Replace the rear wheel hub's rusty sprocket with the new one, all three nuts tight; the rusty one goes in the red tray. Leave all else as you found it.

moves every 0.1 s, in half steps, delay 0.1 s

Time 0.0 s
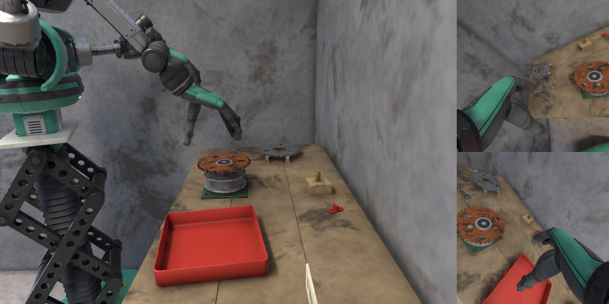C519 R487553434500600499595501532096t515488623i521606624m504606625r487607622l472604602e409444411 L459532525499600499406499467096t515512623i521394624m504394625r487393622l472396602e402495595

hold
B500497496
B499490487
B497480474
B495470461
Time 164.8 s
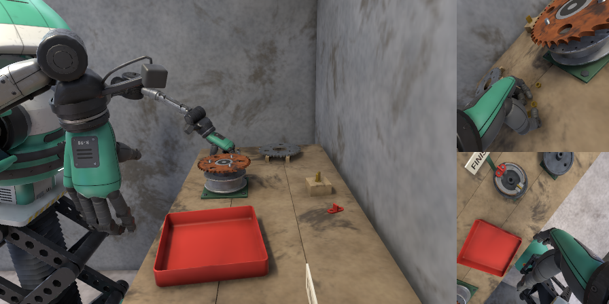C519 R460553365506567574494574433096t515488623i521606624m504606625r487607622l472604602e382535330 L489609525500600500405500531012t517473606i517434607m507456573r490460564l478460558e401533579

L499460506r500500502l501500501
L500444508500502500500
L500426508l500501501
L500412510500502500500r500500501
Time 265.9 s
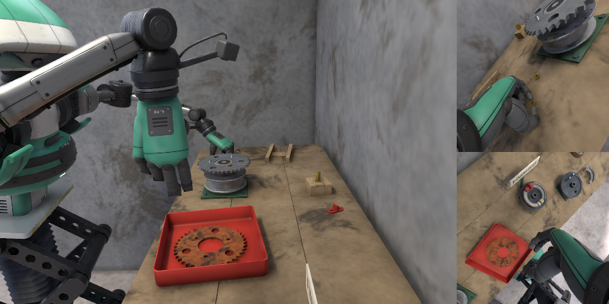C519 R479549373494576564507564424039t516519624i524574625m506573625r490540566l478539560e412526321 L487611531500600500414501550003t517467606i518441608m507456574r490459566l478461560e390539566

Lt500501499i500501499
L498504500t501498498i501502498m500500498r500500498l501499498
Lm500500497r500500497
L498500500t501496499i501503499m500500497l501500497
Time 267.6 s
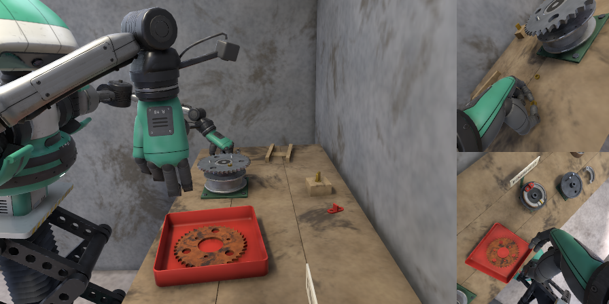C519 R479549373493576564506564424039t516519624i524574625m506573625r490540566l478539560e412526321 L487610531500600499413500550002t518466606i518442608m507455564r490459558l478459552e390539567

L498460498500468502500
L500438500502446500500
L498420500502430500500
L500410492500416502500
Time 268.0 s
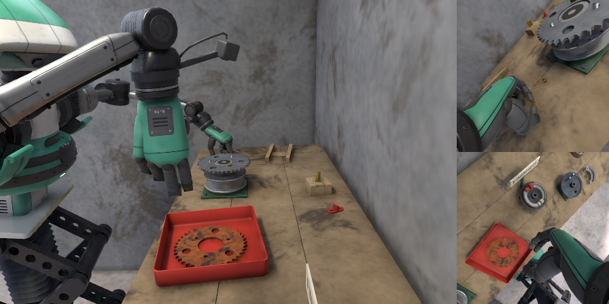C519 R479549373493576564507564424039t516519624i524574625m506573625r490540566l478539560e412526321 L487600531500600500403500526002t518466606i518442608m507455564r490459558l478459552e386536568

L502410483500404502500
L509424465502394502500
L511444448502388500500e606478460
L515468429502384500500e635478435
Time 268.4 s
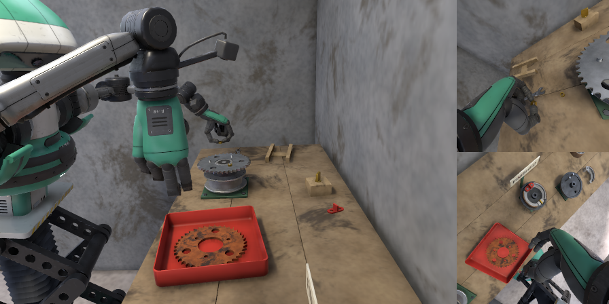C519 R479549373494576564507564424039t516519624i524574625m506573625r490540566l478539560e412526321 L488584527500600500409500459002t518466606i518442608m507455564r490459558l478459552e398533564

L518486416502384502500e648486410
L518496404500384502500e648486383
L517502400500384502500e632468364
L517500400502384502500e610448349
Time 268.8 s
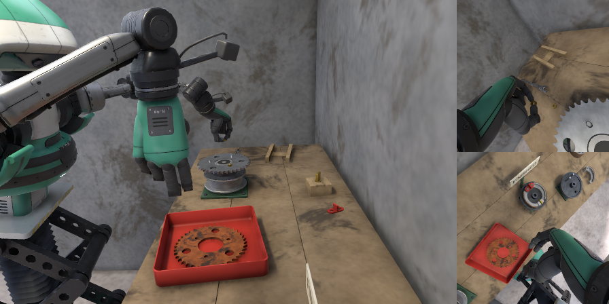C519 R479549373493577564506564424039t516519624i524574625m506573625r490540566l478539560e412526321 L491581512500600500457500410002t518466606i518442608m507455564r490459558l478459552e420530550

L517498402502384502500e587450339
L516500415500390500500e559462352
L512504434500402500500e538480373
L507506459500422498500e521490409
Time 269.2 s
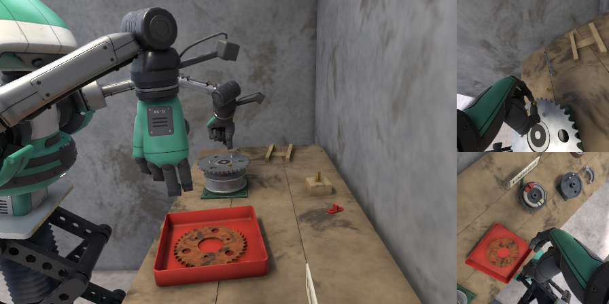C519 R479549373494576564506564424039t516519624i524574625m506573625r490540566l478539560e412526321 L495582491499600501542501409002t518466606i518442608m507455564r490459558l478459552e439521513

L504506483500446498500e511500446
L502506498498468498500e505502476
L500504502498486500500
L498502500
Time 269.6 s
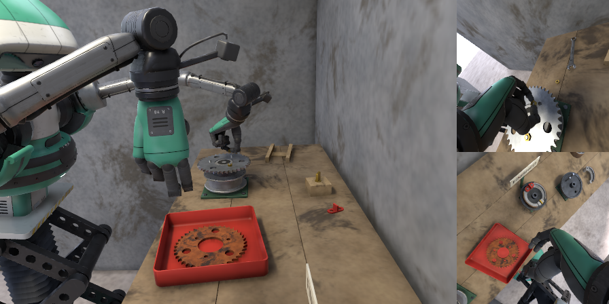C519 R479549373493576564507564424039t516519624i524574625m506573625r490540566l478539560e412526321 L496583488500600501571501429002t518466606i518442608m507455564r490459558l478459552e441520505

hold
L500500500
hold
hold
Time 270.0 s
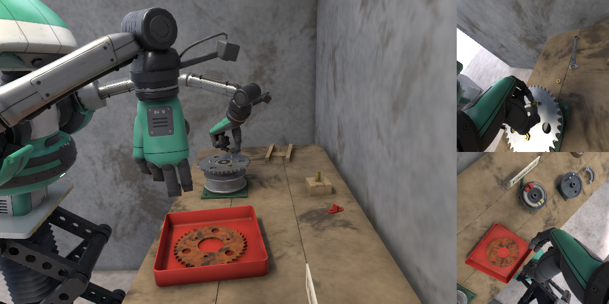C519 R479549373493576564507564424039t516519624i524574625m506573625r490540566l478539560e412526321 L496583488499600500571501430002t518466606i518442608m507455564r490459558l478459552e441521505

hold
L500500502
L503504505
L504506507
L503508505t499498499i501504498r500499499l500499500
L503508503
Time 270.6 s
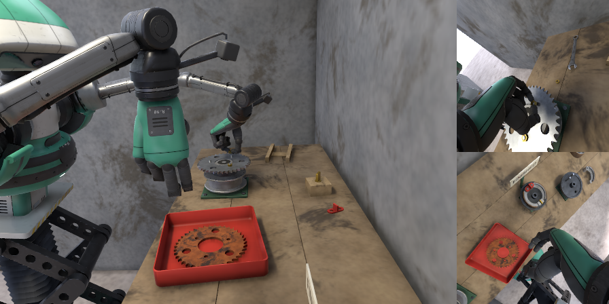C519 R479549373493576564507564424039t516519624i524574625m506573625r490540566l478539560e412526321 L497584489499600500571501429002t518466606i518442608m507455564r490459558l478459552e441522505

L500510502
L500510502
L498510502
L500508500
